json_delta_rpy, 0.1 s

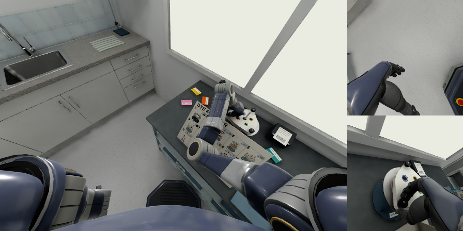R 536 -324 982, 0 0 -100, 3 -100 0, 24, tips 15 28 124, 24 67 125, 6 67 125, -10 43 56, -22 42 51. L 29 468 594, -38 -44 -81, -38 -72 57, 96, tips 15 12 123, 21 -106 124, 4 -106 125, -13 -107 122, -28 -104 102. Base. Camera 105 5 1571, 57 2 -82, 4 -100 0

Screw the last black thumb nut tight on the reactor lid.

{"right": {"rotation": {"roll": 0.0, "pitch": 0.0, "yaw": 11.3}, "grip": 0.27, "ring": {"ring_x": 0.3, "ring_y": -1.4, "ring_z": 2.9}, "little": {"little_x": -0.2, "little_y": -1.0, "little_z": 2.0}}}
